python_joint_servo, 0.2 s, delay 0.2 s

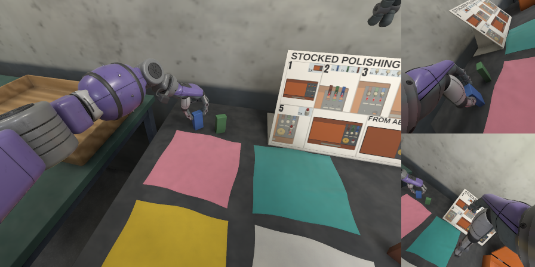R joints 149 52 -75 106 -92 99 -127, 490 -197 398, 0 0 -100, 100 0 0, 96, tips 15 -12 123, 23 106 124, 6 106 125, -10 40 66. L joints 101 28 -69 52 100 -49 -42, 708 119 67, 13 -15 -98, -61 76 -20, 30, tips 15 -23 124, 24 -68 126, 7 -68 125, -10 -40 60. Torso joints 388. Base. Head 10 42. Camera 182 14 454, 73 13 -67, 17 -98 0
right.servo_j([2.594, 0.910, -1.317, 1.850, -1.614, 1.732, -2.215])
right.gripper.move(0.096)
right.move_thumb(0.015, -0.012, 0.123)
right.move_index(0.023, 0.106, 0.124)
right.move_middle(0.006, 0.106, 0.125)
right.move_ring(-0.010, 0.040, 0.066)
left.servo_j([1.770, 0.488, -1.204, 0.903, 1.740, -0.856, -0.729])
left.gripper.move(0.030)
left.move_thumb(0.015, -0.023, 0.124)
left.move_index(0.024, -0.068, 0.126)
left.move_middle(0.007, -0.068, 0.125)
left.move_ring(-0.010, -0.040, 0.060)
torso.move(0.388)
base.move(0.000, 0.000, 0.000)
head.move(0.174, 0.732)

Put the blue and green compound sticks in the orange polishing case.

right.servo_j([2.592, 0.911, -1.317, 1.853, -1.614, 1.731, -2.214])
right.move_middle(0.005, 0.106, 0.125)
left.servo_j([1.829, 0.530, -1.249, 0.971, 1.759, -0.870, -0.665])
left.gripper.move(0.015)
left.move_thumb(0.017, -0.042, 0.120)
left.move_index(0.023, -0.058, 0.123)
left.move_middle(0.006, -0.060, 0.122)
left.move_ring(-0.010, -0.041, 0.057)
